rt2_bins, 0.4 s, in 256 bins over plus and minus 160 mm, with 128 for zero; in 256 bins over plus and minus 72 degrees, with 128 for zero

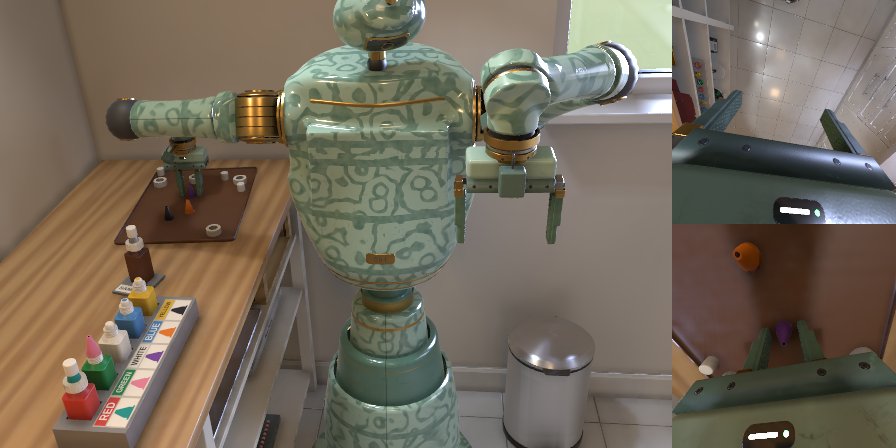R -261 -542 902, 1 -1 -100, 5 -100 1, 37. L 534 207 1240, 0 0 -100, 0 100 0, 110. Base. Camera 1401 111 1746, -86 -14 -49, -12 99 -6

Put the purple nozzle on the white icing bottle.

0 128 128 127 128 128 128 217 128 128 128 128 128 128 0 128 128 128
